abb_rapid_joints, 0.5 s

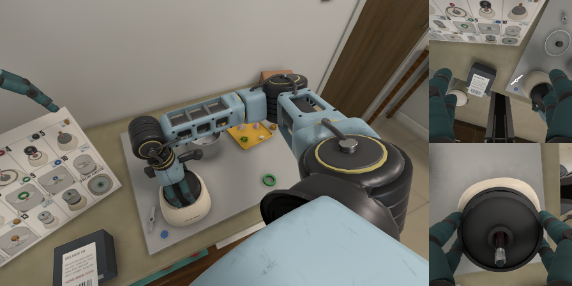R joints 63 51 -80 119 -109 99 98, 369 -197 122, -10 -16 -98, -86 51 1, 87, tips 19 -52 132, 19 52 132, -19 52 132, -19 -52 132. L joints 110 -13 -105 22 -65 101 -55, 578 0 380, 0 0 -100, 0 -100 0, 112, tips 19 66 131, 19 -66 131, -19 -66 131, -19 66 131. Torso joints 818. Base. Head -46 50. Camera 108 -57 653, 44 -46 -77, -72 -69 0
T_ROB_R: MoveAbsJ [62.6,50.7,-80.2,118.9,-108.8,98.8,97.8], vmax, fine, tool0;
T_ROB_R: g_MoveTo 87.2;
T_ROB_R: Set_thumb [18.5,-51.6,131.6];
T_ROB_R: Set_index [18.6,51.7,132.3];
T_ROB_R: Set_middle [-18.6,52.1,131.6];
T_ROB_R: Set_ring [-18.6,-52.4,132.2];
T_ROB_L: MoveAbsJ [110.5,-12.6,-104.7,22.3,-64.9,101.4,-55.1], vmax, fine, tool0;
T_ROB_L: g_MoveTo 111.7;
T_ROB_L: Set_thumb [18.6,66.1,131.0];
T_ROB_L: Set_index [18.6,-66.1,131.0];
T_ROB_L: Set_middle [-18.6,-66.1,131.0];
T_ROB_L: Set_ring [-18.6,66.1,131.0];
Set_torso [817.9];
Set_base [0.0,0.0,0.0];
Set_head [-46.4,50.4];

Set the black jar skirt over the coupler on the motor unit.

T_ROB_R: MoveAbsJ [62.4,50.6,-80.4,118.8,-109.3,98.4,97.6], vmax, fine, tool0;
T_ROB_R: g_MoveTo 97.4;
T_ROB_R: Set_thumb [18.6,-56.0,131.6];
T_ROB_R: Set_index [18.6,57.0,132.2];
T_ROB_R: Set_middle [-18.6,57.3,131.6];
T_ROB_R: Set_ring [-18.6,-56.7,132.1];
T_ROB_L: MoveAbsJ [110.4,-12.7,-104.7,22.2,-64.9,101.4,-55.2], vmax, fine, tool0;
Set_base [-0.2,-0.1,0.0];
